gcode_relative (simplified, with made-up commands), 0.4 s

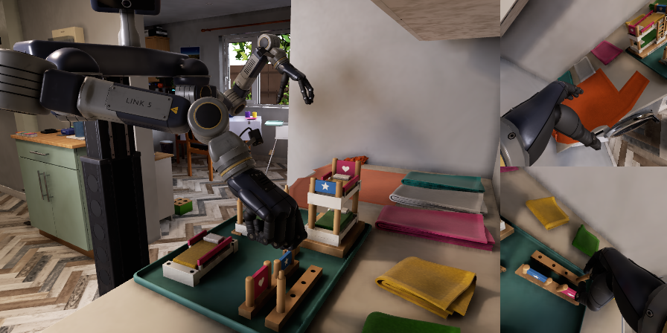R 650 -233 106, 0 1 -100, 100 1 0, 8, tips 17 30 107, 18 63 107, 6 43 74, -10 40 66, -22 39 59. L 350 453 311, 0 0 -100, -100 0 0, 96, tips 15 12 123, 21 -106 124, 4 -106 125, -13 -107 122, -28 -104 102. Base. Camera 888 -669 374, -53 81 -25, 84 54 -1

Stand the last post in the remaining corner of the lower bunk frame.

T1 G91 G1 X30.6 Y-28.1 Z-23.7 A0.0 B0.0 C0.0 S8.7
T2 G91 G1 X0.1 Y-0.3 Z0.1
